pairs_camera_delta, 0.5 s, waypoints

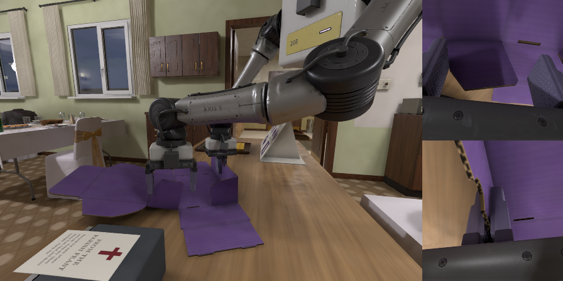R 33 95 674, 1 98 18, -98 5 -21, 3. L -95 110 486, -2 98 18, 98 -1 18, 88. Base. Camera 262, 0 -98 -18

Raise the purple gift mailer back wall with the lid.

R: position x=-1 y=+8 z=+2 rotation rx=+0.1 ry=+1.4 rz=+1.0 grip=-3 | L: position x=+33 y=-16 z=+3 rotation rx=+0.0 ry=+0.1 rz=-0.8 grip=-4 | base forward=+0 left=+0 turn_left=+0.0
